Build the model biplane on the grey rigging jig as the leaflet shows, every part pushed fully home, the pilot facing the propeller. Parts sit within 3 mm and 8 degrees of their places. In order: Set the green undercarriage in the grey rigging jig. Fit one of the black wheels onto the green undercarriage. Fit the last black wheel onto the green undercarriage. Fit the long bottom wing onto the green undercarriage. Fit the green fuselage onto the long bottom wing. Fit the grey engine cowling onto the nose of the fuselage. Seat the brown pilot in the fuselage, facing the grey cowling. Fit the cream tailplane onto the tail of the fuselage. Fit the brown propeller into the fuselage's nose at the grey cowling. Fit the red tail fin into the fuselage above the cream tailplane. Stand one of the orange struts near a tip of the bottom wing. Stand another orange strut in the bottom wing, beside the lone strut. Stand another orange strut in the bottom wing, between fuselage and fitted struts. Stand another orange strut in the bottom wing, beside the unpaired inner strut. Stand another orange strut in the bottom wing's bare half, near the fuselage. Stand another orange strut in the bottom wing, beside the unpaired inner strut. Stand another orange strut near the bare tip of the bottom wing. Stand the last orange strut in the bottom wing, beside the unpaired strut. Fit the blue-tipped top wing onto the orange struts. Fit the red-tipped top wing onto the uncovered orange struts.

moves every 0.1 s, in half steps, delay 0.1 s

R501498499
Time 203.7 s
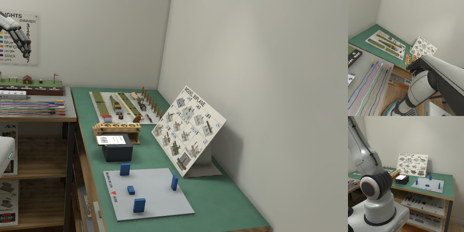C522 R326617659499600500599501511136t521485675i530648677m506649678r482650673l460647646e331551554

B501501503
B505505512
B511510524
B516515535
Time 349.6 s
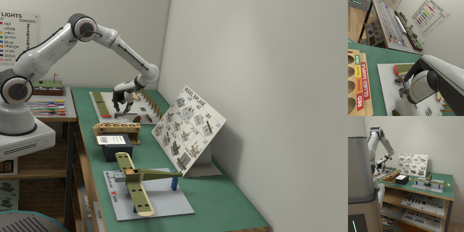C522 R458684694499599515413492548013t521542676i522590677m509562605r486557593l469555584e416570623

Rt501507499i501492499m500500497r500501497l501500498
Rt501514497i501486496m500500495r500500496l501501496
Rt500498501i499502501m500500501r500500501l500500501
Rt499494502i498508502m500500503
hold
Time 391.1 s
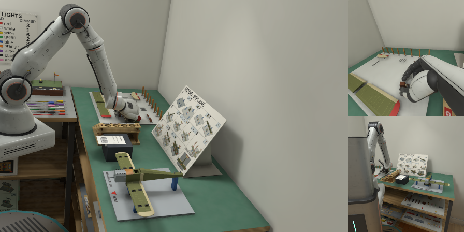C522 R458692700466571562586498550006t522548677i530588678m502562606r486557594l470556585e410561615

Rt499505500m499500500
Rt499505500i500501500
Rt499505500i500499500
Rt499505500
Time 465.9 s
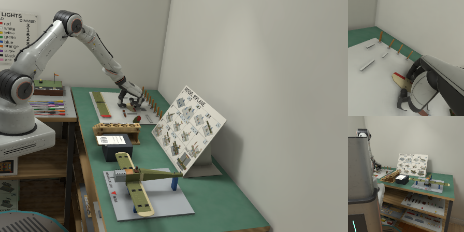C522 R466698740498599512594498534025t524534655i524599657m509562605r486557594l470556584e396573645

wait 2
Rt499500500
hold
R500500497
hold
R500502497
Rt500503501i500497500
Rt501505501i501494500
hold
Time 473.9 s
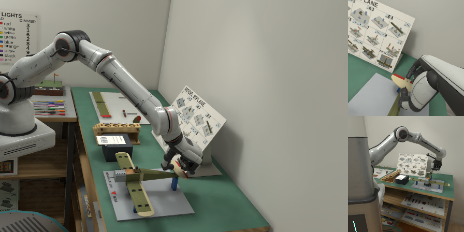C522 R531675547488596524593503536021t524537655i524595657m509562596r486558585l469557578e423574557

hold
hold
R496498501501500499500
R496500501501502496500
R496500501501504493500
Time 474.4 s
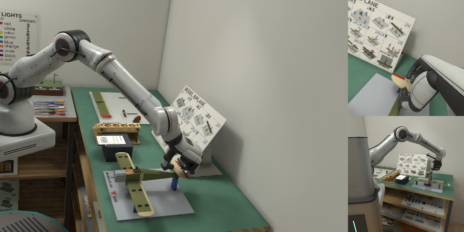C522 R531675547489596525594502535021t524537655i524595657m509562596r486558585l469557578e423574557

R497502503
R497500503500502494500
R497500503500502494500
hold
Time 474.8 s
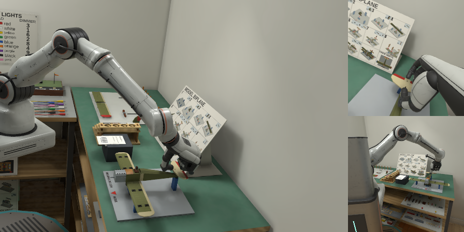C522 R531675547494597525594498533021t524537655i524595657m509562596r486558585l469557578e421572557

R499500501
R499502501
R499502501
R499502501
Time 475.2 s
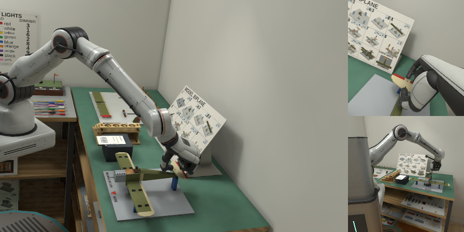C522 R531676547494597525594497533021t524537655i524595657m509562596r486558585l469557578e421572557

R499502501
hold
hold
hold
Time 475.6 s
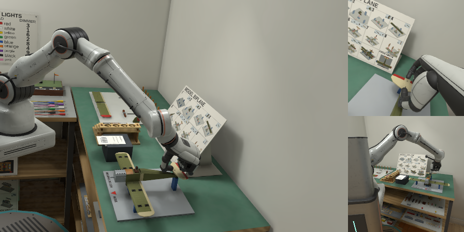C522 R531677547494597525594497533021t524537655i524595657m509562596r486558585l469557578e421572557

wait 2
R497502500
R497504500
R499504501
hold
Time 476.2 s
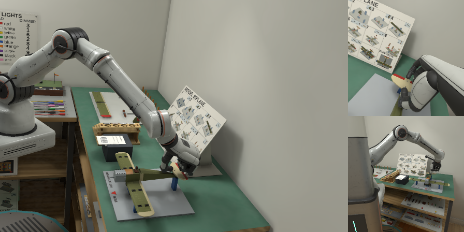C522 R531677547494597525594497533021t524537654i524596657m509562596r486558585l469557578e422573557

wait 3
Rt500501499i500499499
Rt500501500i500499500
Rt500499500i500501500
Rt500498500i500502500
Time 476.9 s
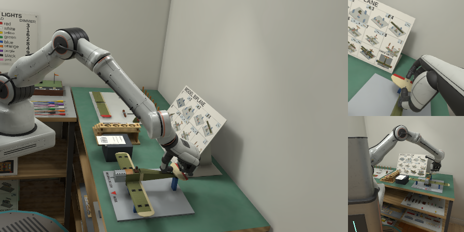C522 R531678547494597525594497533021t524537654i524596657m509562596r486558585l469557578e422573557

Rt500497500i500503500
Ri500504499m500500504r500500503l500500502
Ri500502499m500500507r500498504l501498504
Rm500500507r500498505l501498504
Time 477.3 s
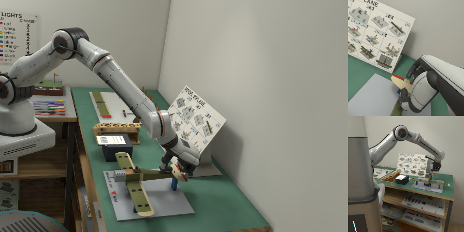C522 R531678547494597525594497533025t523534654i524599657m509562599r486558587l469557579e422573557

Rr500499504l501499503
Rm500500502r500500503l501500502
Rm500500502r500500502l500501502
Rr500500502
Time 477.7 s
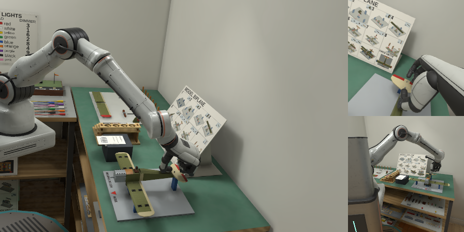C522 R531678547494597525594497533026t524534654i524600656m509562605r486557593l470555584e422573557

hold
R497488500
R497472500
R496456510500502503500t500506500i500495500
R489448528497502508500t501506500i501489500
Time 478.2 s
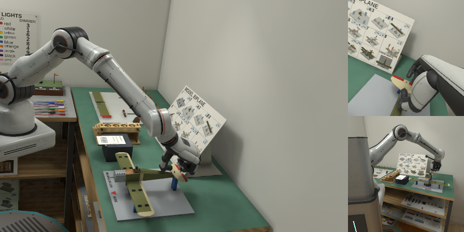C522 R531674547494597525594498533025t524534654i524599656m509562606r486557594l469556584e420571558

R480458557493504516500i501494500
R472482582489506523500i501495500
R465500600486506528500t500501500i500497500
R463504602486504531500t500502500
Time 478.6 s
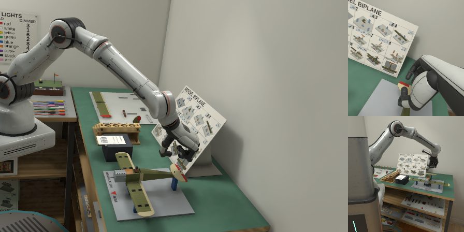C522 R525667561482596520595512529015t525540655i525591657m509562606r486557594l469556584e416563568

R463504605486504528500t500503500
R462504606484506524500t500499500
R460504602483506520500t500501499i501497499m500500498r500501498l501500499
R460504602482506516500t500502500i500499500m499500500r500501500l501500500
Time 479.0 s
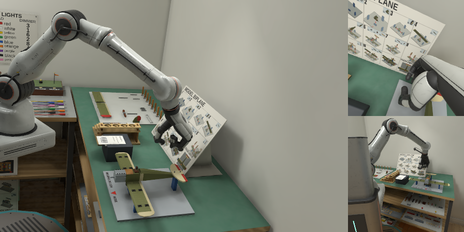C522 R516669583464593511592533522013t524541654i525589657m509562605r486557594l469556584e414560580

R459504606483506511500t500502500i500499500
R457504605482506507500t500502500i500499500m500500497r500500498l500500498
R456502603480506503500t500502500i500501500m500500501r500500501l500500501
R457502602480504500500r500500501l500500501
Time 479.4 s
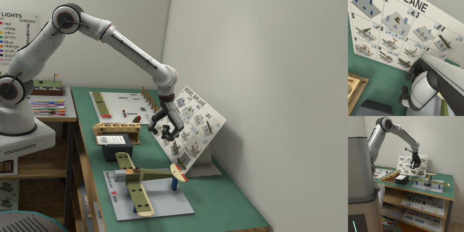C522 R507670605457590500590542511010t525544654i525587656m509562603r486557592l470556583e409556591

R456502603483504497500m500500502
R457504602486504494500
R455502602487502490500
R453502600489500489500
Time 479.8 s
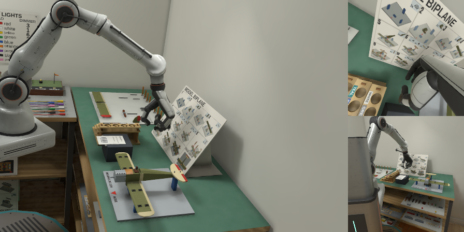C522 R498671626460591490592540502009t525545654i525589657m509562605r486557594l470556585e403553601

R453502603492500486500
R452504602494500483500
R450504600496498482500
R450502600499496482500
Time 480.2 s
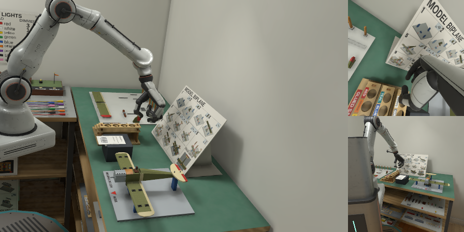C522 R488672648472594483596529500009t525545654i525589657m509562605r486557594l470556585e396552608

R452504599503496483500
R453504598507494482500
R452504596510492482500
R450502595511492483500
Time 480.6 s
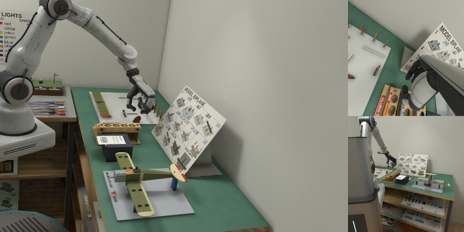C522 R478674670486598484599515504009t525545654i525589657m509562605r486557594l470556585e390551614

R453502595514490483500
R453506592516488484500
R455514588517488486500
R462528575517490489500
